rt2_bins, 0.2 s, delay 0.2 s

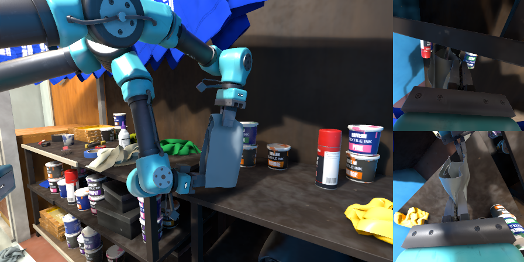R 769 31 932, -19 1 -98, -4 100 1, 3. L 688 55 749, 96 19 -21, -19 98 0, 3. Camera 437 -517 999, 38 91 -14, 92 -39 -2

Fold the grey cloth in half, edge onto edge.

0 128 128 128 128 128 128 255 128 128 128 128 128 128 254
